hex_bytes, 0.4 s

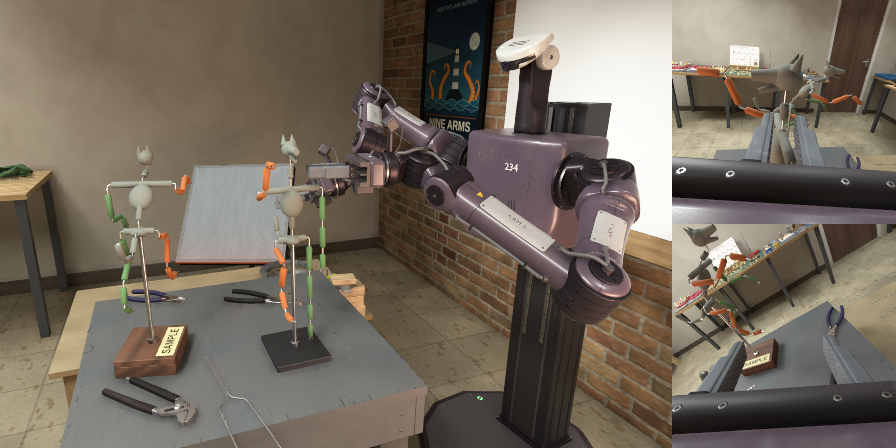R -130 262 1089, -92 26 -28, -17 39 91, 80. L -41 151 865, -98 0 -21, -21 0 98, 21. Base. Camera 1281, 0 28 96, 100 0 0

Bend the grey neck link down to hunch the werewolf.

8008008008008008004607FA7F793A800800800CF7800800800
